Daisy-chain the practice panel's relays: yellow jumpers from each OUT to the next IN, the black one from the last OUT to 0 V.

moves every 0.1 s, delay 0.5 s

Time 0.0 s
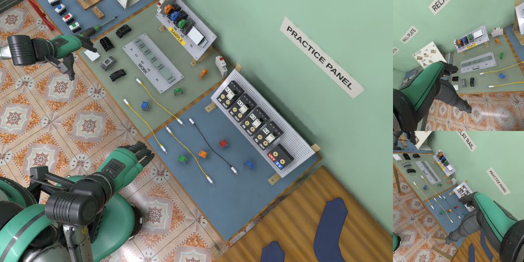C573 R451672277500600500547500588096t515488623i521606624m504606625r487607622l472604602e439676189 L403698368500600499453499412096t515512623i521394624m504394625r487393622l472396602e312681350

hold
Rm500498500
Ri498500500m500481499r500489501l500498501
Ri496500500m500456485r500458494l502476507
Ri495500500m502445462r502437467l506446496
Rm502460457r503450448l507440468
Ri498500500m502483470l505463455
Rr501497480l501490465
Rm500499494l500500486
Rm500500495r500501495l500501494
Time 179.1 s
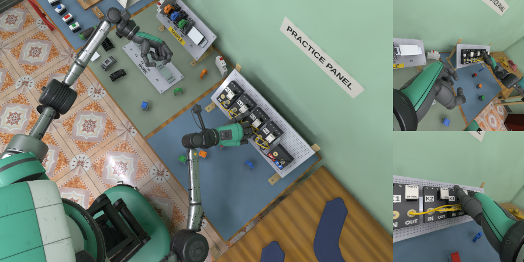C573 R533749330540583538591458496000t565596580i522554580m505555582r488551579l471549569e489735228 L461722378524547415410478462012t518472606i518434608m506456574r490460566l478461560e379718347

Ri500501502m499501504
Ri500501503m499501505
hold
Ri500502503
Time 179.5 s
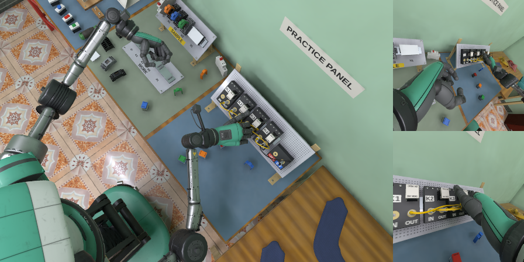C573 R533750330542582538590456495000t565596580i522553579m506554582r488551579l471549569e488736229 L461721378524547415410478462012t518472606i518434608m506456574r490460566l478461560e379718347

Ri500502503
Ri500503503
R508516506
Ri500503503
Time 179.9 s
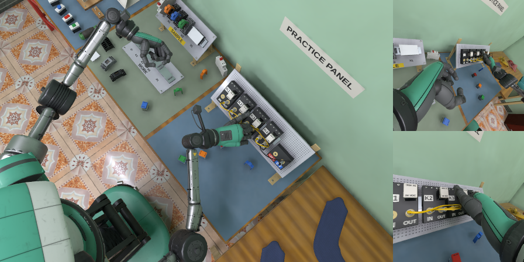C573 R534751329542582538590457494000t565596580i523553579m505555584r488551579l471549569e488736228 L461721377524547415410478462012t518472606i518434608m506456574r490460566l478461560e379718347

R507516508
R505516510
R505517509i500501502
R505517506i500500502
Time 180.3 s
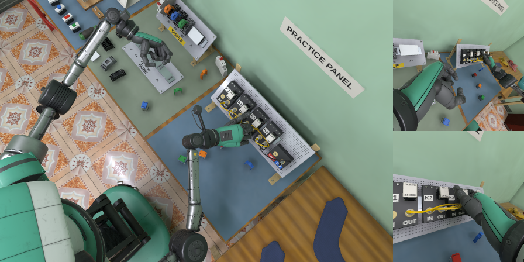C573 R534751329542582538590457494000t565596580i522555580m504554583r488551579l471549569e488736228 L461721377524547415410478462012t518472606i518434608m506456574r490460566l478461560e379718347

R505516505
R506515504i500499501
Ri500499500
R505514506
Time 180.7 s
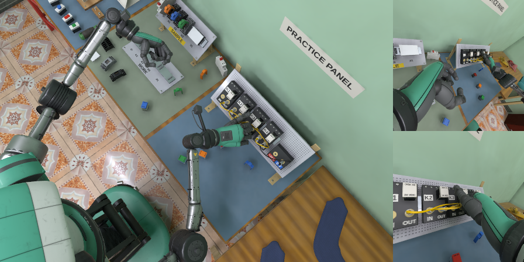C573 R534751330542582538590457494000t565596580i522556581m504555584r488551579l471549569e488736229 L461721377524547415410478462012t518472606i518434608m506456574r490460566l478461560e379718347

hold
Ri500499500m501500501
R504512504i500498500
Rm500501501
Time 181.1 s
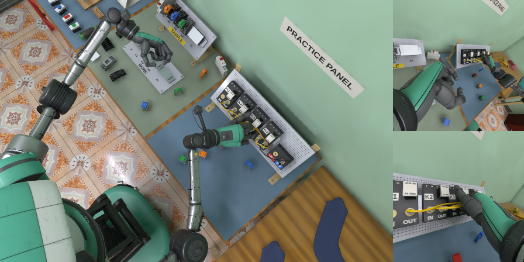C573 R534752330541583538590457495000t565596580i522556582m505555585r488551579l471549569e488736228 L461721378524547415410478462012t518472606i518434608m506456574r490460566l478461560e379718347

Ri500498499m500501501
hold
R505513502
R506513500
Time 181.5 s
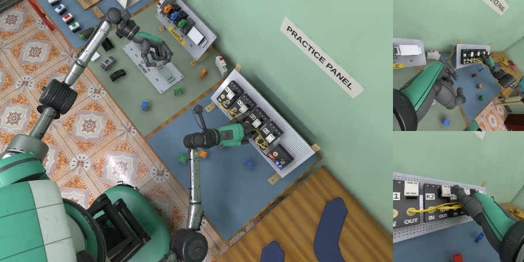C573 R534752331541583538590457496000t565596580i522555581m505555585r488551579l471549569e488736229 L462721378524547415410478462012t518472606i518434608m506456574r490460566l478461560e379718347

Ri500498498
R505514501
R504514501i500497498
R503515500m500502502
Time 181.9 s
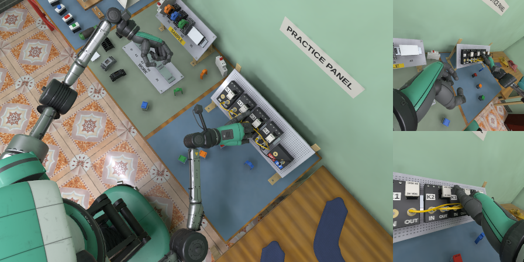C573 R535752331541583538590457497000t565596580i522555581m505554584r488551579l471549569e488736229 L462721378524547415410478462012t518472606i518434608m506456574r490460566l478461560e379718347

hold
R505515498
Rm500502502
R505515499
Ri499496497
hold
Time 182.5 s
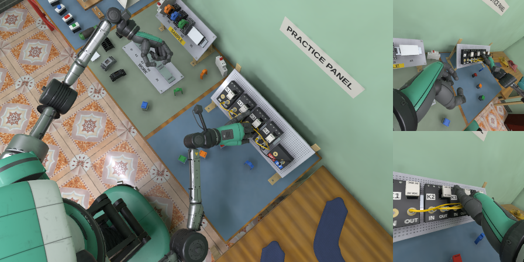C573 R534752331541583538590457498000t565596580i523555581m505554584r488551579l471549569e488736228 L462722378524547415410478462012t518472606i518434608m506456574r490460566l478461560e379718347

hold
hold
R504514500m500503503
R502511499
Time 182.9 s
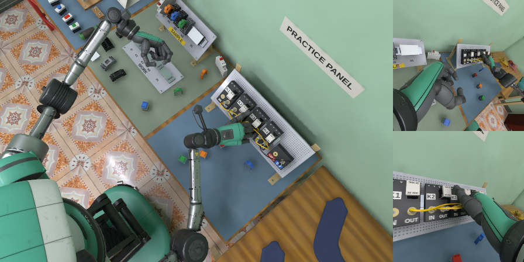C573 R534752331541583538590457498000t565596580i523555581m505555583r488551579l471549569e488736228 L462722378524547415410478462012t518472606i518434608m506456574r490460566l478461560e379718347

R500505498
R496497496m500503503
R491491492501501502500m500502502
R488491486504502500500i500499499
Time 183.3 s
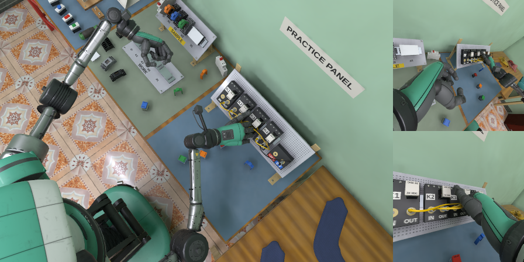C573 R535752330541583538590457498000t565596580i522554580m505554583r488551579l471549569e489736228 L462722378524547415410478462012t518472606i518434608m506456574r490460566l478461560e379718347

R488496483509502499500e505509482
R488501484513503498500i501502501m500498498
R489504486514504497500i501502502
R490506488513504497500i500502501
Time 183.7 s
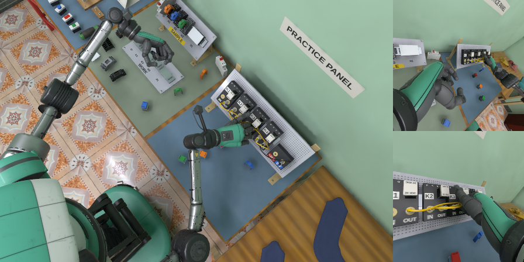C573 R533750328539584537591459496000t565596580i522552579m505557585r488551579l471549569e489737227 L463722379524547415410477462012t518472606i518434608m506456574r490460566l478461560e379718347

R492504490511503498500
R495502495
R499501498502500500500
hold
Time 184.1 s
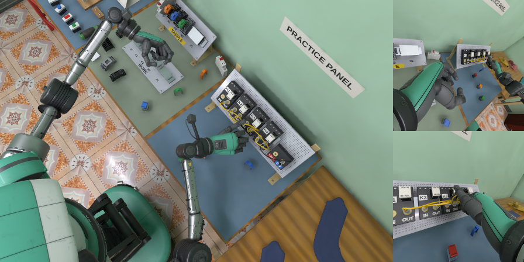C573 R528749322544575549589458485000t565596580i523553579m505556584r488551578l471549569e490742219 L462722378524547415410477462012t518472606i518434608m506456574r490460566l478461560e379718347

hold
R499500502501502501500
R498499504503504502500
R497497507505506505500
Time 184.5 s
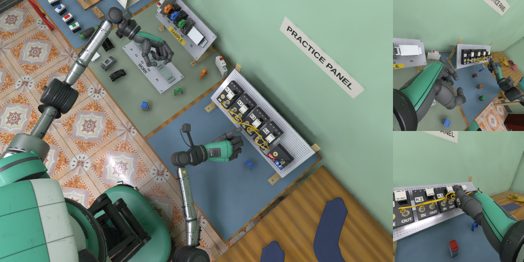C573 R525750320546569556588458479000t565596580i522554580m505555584r488551578l471549569e489745215 L462722378524547415410477462012t518472606i518434608m506456574r490460566l478461560e379718347

R496497509507508507500
R495497510508509508500
R495496510509510508500
R495496510509510507500
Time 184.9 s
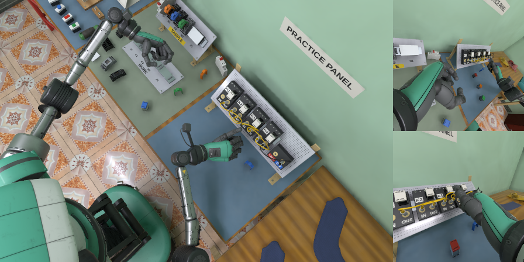C573 R525750320547568556588460475000t565596580i522554580m505555584r488551578l471549569e488746217 L462722378524547415410477462012t518472606i518434608m506456574r490460566l478461560e379718347

R496497510508509507500e491495518
R497498507506506506500
R498498504504504503500
R499499501502502501500
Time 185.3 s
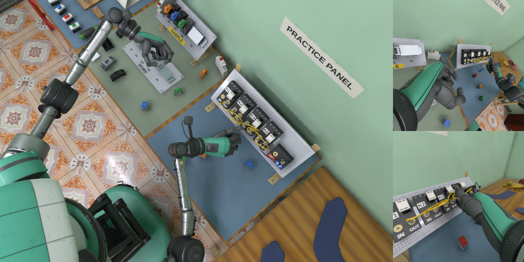C573 R524748325546567558588474460000t565596580i522554580m505555584r488551578l471549569e484746225 L462722378524547415410477462012t518472606i518434608m506456574r490460566l478461560e379718347

hold
hold
R501498502498500502500
R502497503496500505500
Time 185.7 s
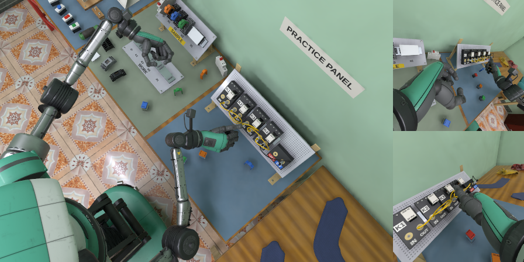C573 R522748328547565559585485449000t565596580i522554580m505555584r488551578l471549569e480744231 L462722379524547415410477462012t518472606i518434608m506456574r490460566l478461560e379718347

R503494506493500508500
R504493508491500510500
R506491512492500509500
R508491515494499507500e499473519
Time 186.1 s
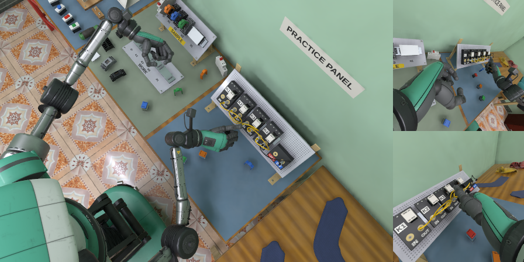C573 R522747328547566559585486448000t565596580i522554580m505555584r488551578l471549569e480744232 L462722378524547415410477462012t518472606i518434608m506456574r490460566l478461560e379718347

R509493515e502473514
R510497514499500501500e501477511
R510502511e500484508
R508506508e499490505
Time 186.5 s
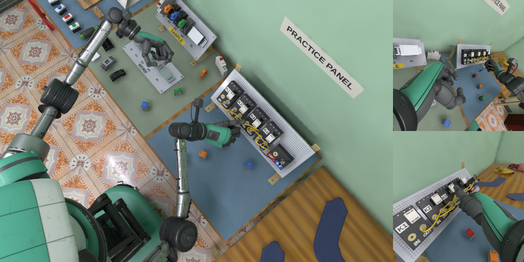C573 R524745332537578551586492450000t565596580i522554580m505555584r488551578l471549569e479737240 L462722378524547415410477462012t518472606i518434608m506456574r490460566l478461560e379718347

R507507506e499494503
R506508504e499495502
R505509503e500497501
R505509503e500497501
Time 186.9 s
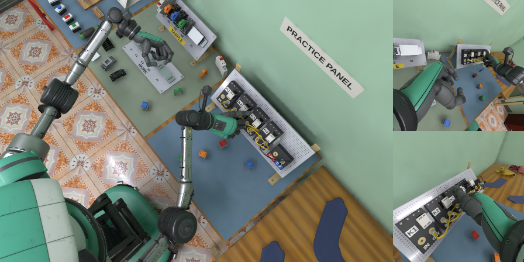C573 R528744338534581548587493450000t565596580i522554580m505555584r488551578l471549569e479727245 L462722378524547415410477462012t518472606i518434608m506456574r490460566l478461560e379718347

R506511503i500500501e501498500
R507512503e501498500
R508513503m501500502e501498500
R507512504m501500503e500498500
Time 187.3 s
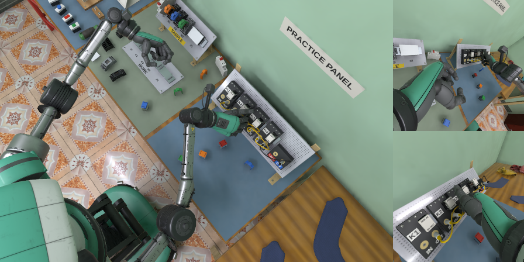C573 R530746340535580548586492450000t565596580i522554580m505555583r488551578l471549569e479724246 L462722378524547415410478462012t518472606i518434608m506456574r490460566l478461560e379718347

R506512503e501499500
R505515501m500500503r500500501e502502498
R505516501502500503500i500501500m500500503e502504497
Rr500501502
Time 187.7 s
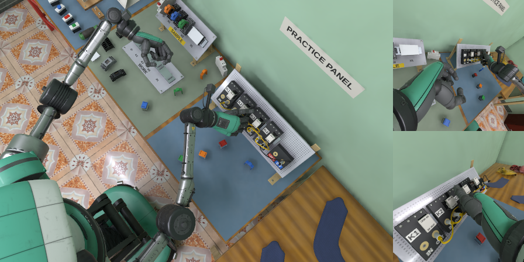C573 R531748341536580548586492450000t565596580i522554581m505555582r488551578l471549569e479722247 L462722378524547415410478462012t518472606i518434608m506456574r490460566l478461560e379718347

hold
Rm499502503
R504517501i501501503
R505517500
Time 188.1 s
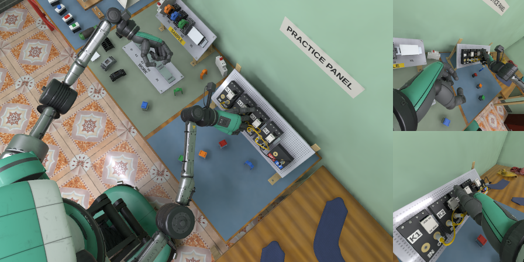C573 R532747341536580547586490451000t565596580i522554580m506554583r488551578l471549569e479720248 L462722378524547415410478462012t518472606i518434608m506456574r490460566l478461560e379718347

R504510498i500500501r500500499
R501505497i500500501e505499496
R500505499e503496499
R500505500e502498499
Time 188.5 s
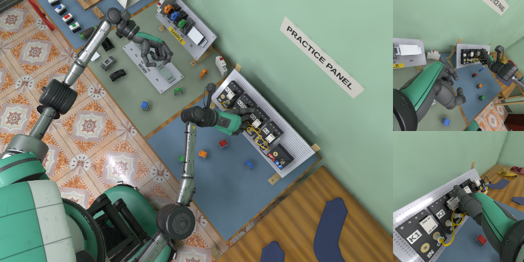C573 R532749341535580548586491450000t565596580i522555580m505555585r488552580l471549569e479721247 L462722378524547415410478462012t518472606i518434608m506456574r490460566l478461560e379718347

R499506499m500501500e502500498
R500507497e504500496
Ri500499500e505500496
R501506497
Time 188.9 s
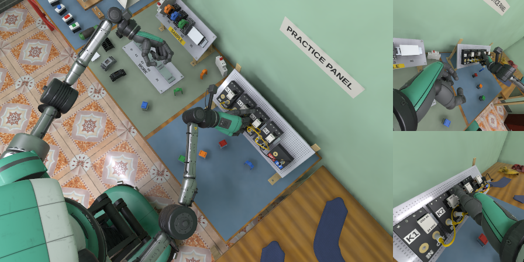C573 R532750341535580548587492451000t565596580i522555581m505555585r488552579l471549569e480720247 L462722378524547415410478462012t518472606i518434608m506456574r490460566l478461560e379718347

R502505498m501500500
hold
hold
hold
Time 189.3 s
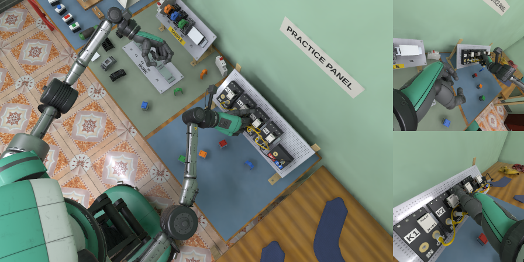C573 R532750341534580549587492451000t565596580i522555581m505556585r488552579l471549569e481718246 L462722378524547415410477462012t518472606i518434608m506456574r490460566l478461560e379718347

Ri500500499
Rm500500499r499499501
R499508494m500499499e502500498
R498504497e501496500
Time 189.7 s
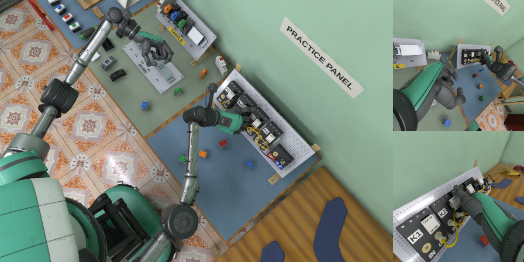C573 R533749343534581549588491453000t565596580i522554581m505556584r488552579l471549569e481717247 L462722379524547415410477462012t518472606i518434608m506456574r490460566l478461560e379718347

R495501500503503501500e499496502
R489500502e498499502
R483497500i500501501e500502499
R477493496
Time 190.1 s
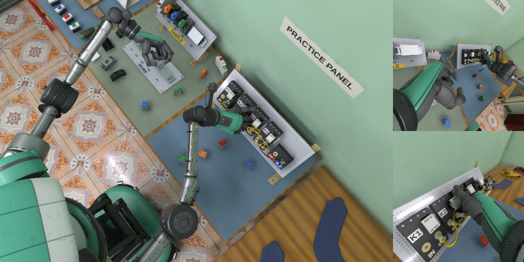C573 R532749342534581548588491453000t565596580i522554580m505556584r488551579l471549569e481717246 L462722379524547415410477462012t518472606i518434608m506456574r490460566l478461560e379718347

R474490490502502499500
R476490483504502496500m501498499r500498498
R483496476507502492500
R490502472509502489500
